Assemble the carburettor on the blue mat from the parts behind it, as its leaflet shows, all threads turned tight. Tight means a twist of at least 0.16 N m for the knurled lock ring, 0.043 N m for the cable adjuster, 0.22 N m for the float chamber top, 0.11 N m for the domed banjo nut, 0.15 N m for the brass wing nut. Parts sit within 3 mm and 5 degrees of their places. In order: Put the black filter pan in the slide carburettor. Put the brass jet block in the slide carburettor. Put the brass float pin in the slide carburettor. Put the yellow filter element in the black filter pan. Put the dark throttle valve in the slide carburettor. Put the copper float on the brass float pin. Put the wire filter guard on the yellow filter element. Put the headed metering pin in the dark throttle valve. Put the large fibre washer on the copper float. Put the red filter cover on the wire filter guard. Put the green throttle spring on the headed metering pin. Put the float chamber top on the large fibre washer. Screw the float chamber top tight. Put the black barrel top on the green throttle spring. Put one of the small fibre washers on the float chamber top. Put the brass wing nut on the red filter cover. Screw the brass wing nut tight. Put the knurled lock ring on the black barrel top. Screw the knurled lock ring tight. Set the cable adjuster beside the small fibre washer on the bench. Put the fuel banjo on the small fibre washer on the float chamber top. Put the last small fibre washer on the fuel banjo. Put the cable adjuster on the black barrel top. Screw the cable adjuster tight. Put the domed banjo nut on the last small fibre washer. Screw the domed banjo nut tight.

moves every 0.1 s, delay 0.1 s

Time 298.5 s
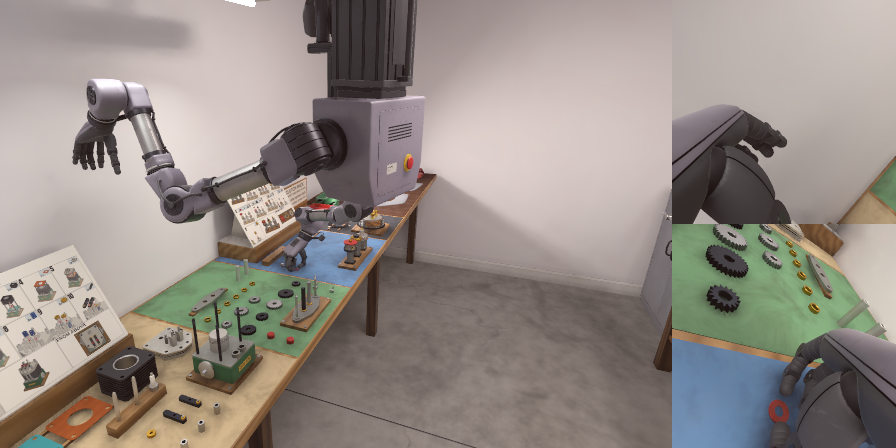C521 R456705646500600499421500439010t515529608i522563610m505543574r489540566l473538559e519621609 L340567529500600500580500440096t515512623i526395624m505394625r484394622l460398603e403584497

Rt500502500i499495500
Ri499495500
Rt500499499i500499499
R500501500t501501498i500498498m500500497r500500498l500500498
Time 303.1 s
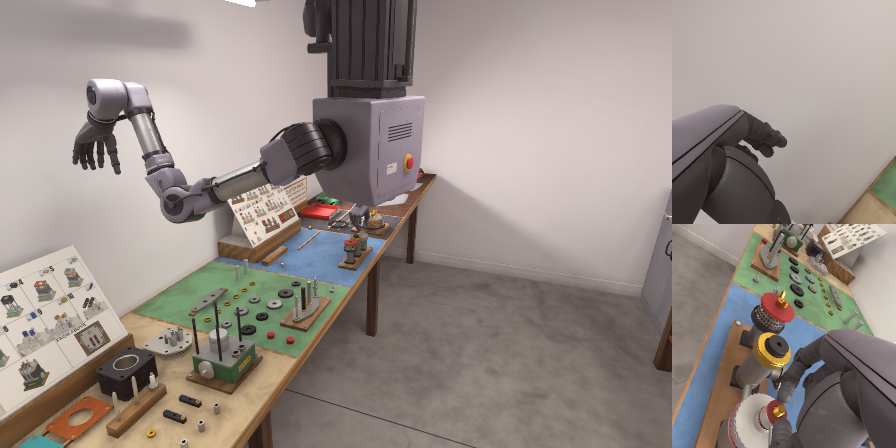C521 R529677693500600499432499426006t515530608i522559610m505544566r488541560l473538554e560602641 L340567529500600500580500440096t515512623i526395624m505394625r484394622l460398603e403583497

Rt500496500i500506500m500500504r500499503l500499503
Rt500498500m500500506r500499505l500499504
Rm500500506r500499505
Rt500501500m500500504l500500502
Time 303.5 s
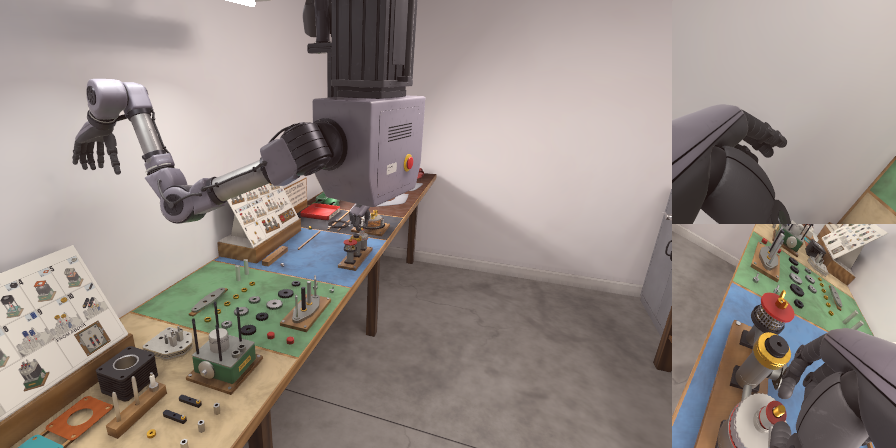C521 R529677693500600499432499426012t515527608i522564610m505543571r489540563l473537557e560602641 L340567529500600500580500440096t515512623i526395624m505394625r484394622l460398603e403583497

Rr500500502l500500502
R500496500
R500488500m500500501
R496486498501500501500t500498500i500502500
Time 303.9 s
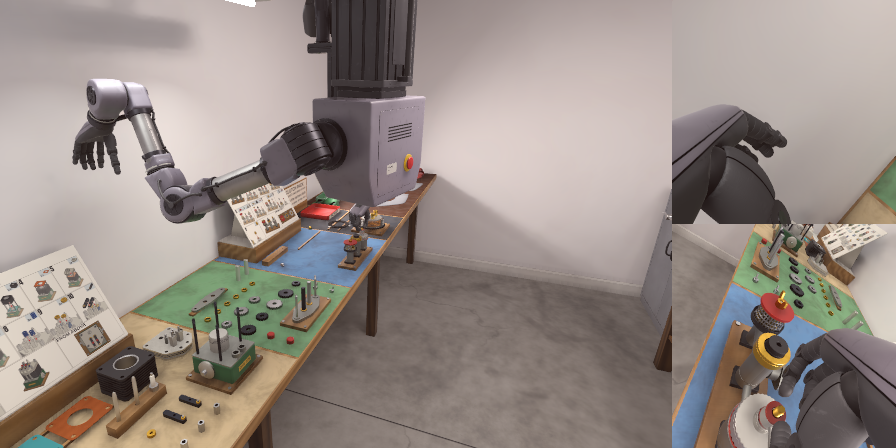C521 R529676693500600499432499427011t515528608i523565610m505543574r489540566l473537560e563602641 L340567529500600500580500440096t515512623i526395624m505394625r484394622l460398603e403583497

R486490493503501503500
R473496486505504506500
R460500481507505509500
R450502476508506512500
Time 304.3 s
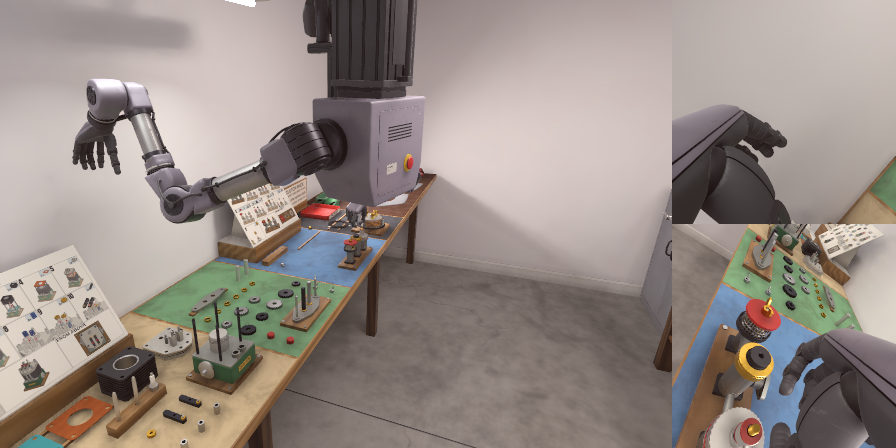C521 R521672689494600506430500429014t515526608i523567610m505543574r489540566l473537560e572604636 L340567529500600500580500440096t515512623i526395624m505394625r484394622l460398603e403583497

R446504473509507513500
R444506472510507513500
R443508472511507513500
R442509473512508513500
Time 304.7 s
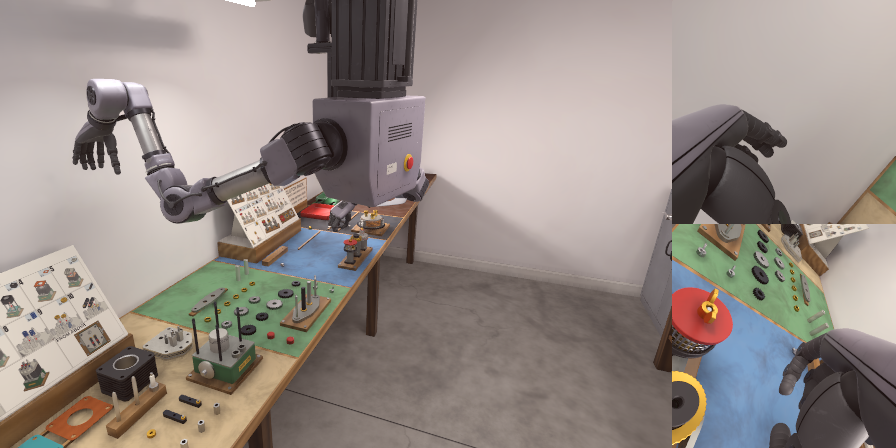C521 R497674679478595520424497435014t515526608i523567610m505543574r489540566l473537560e573613625 L340567529500600500580500440096t515512623i526395624m505394625r484394622l460398603e403583497

R442512472512508512500
R442513473512508511500
R442515473512508511500
R443518473513508511500
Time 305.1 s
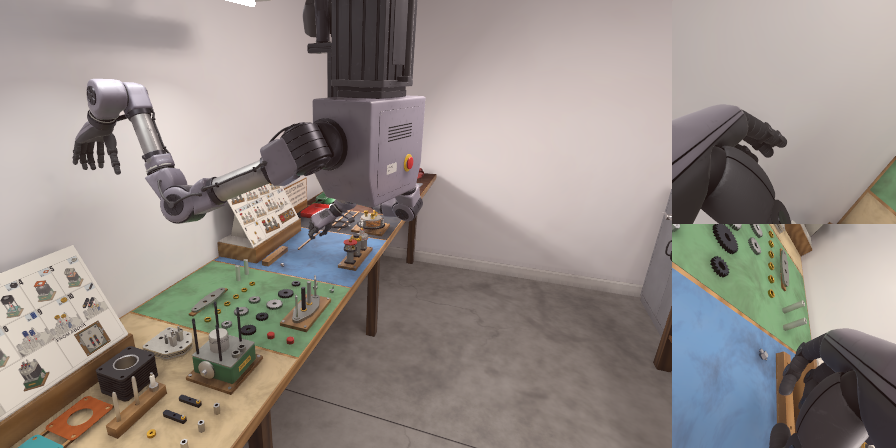C521 R472678668467586539417493444014t515526608i523567610m505543574r489540566l473537560e560627606 L340567529500600500580500440096t515512623i526395624m505394625r484394622l460398603e403584497

R443521473513508510500
R447525475512508509500
R451531477512508508500
R463533481510506506500
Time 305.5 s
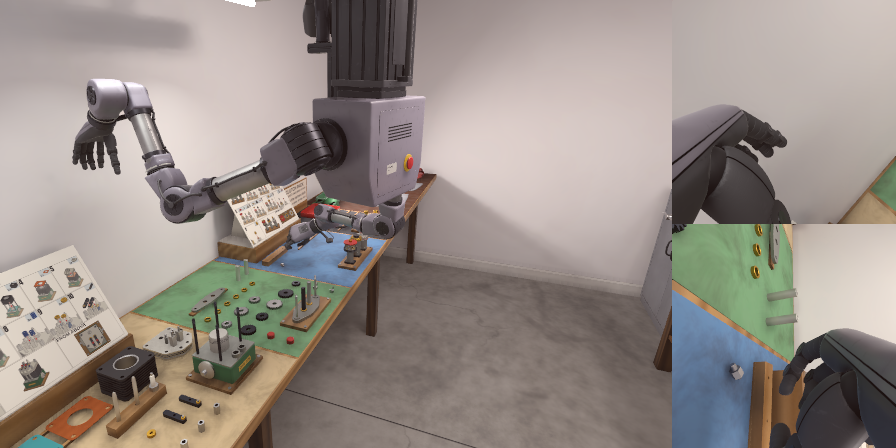C521 R448687659461572557412490453014t515526608i523567610m505543574r489540566l473537560e539632587 L340567529500600500580500440096t515512623i526395624m505394625r484394622l460398603e403584497

R478530488507504504500
R491521496504502502500
R497510498
hold
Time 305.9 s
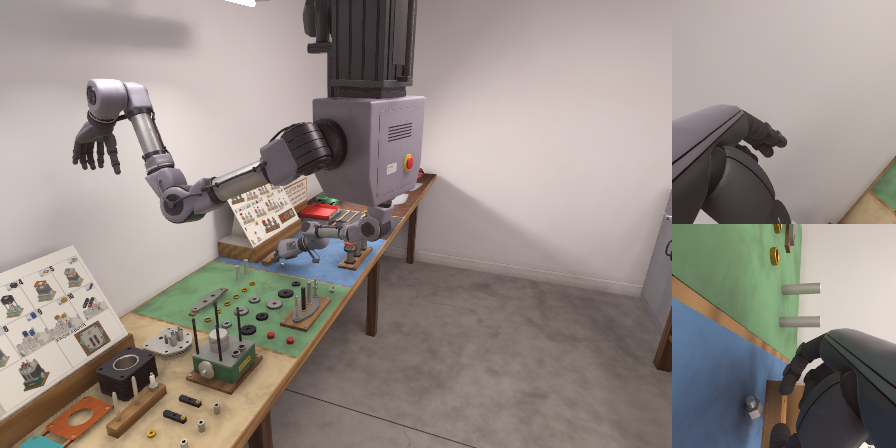C521 R440698655461564565410489457014t515526608i523567610m505543574r489540566l473537560e533632585 L340567529500600500580500440096t515512623i526395624m505394625r484394622l460398603e403584497

hold
hold
R500508502
R499515503500500501500
